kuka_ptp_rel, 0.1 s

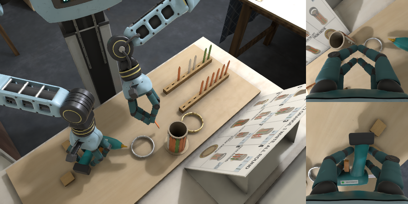R joints 74 33 -87 86 -114 85 4, 537 -167 72, 12 -13 -98, -64 -77 2, 29, tips 19 -14 130, 19 31 131, -19 27 131, -19 -34 131. L joints 96 19 -110 104 53 -76 164, 531 38 141, 59 9 -81, -26 -92 -29, 0, tips 19 8 131, 19 -5 131, -19 -6 131, -19 8 131. Torso joints 754. Base. Camera 893 -107 777, -52 23 -82, 43 90 -3

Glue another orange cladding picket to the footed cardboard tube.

R: PTP_REL {A1 0.03, A2 0.05, A3 0.01, A4 0.11, A5 0.01, A6 0.05, A7 0.05}
R: GRIP(13.6)
L: PTP_REL {A1 -0.69, A2 -0.69, A3 0.18, A4 -3.03, A5 0.00, A6 1.51, A7 -1.87}
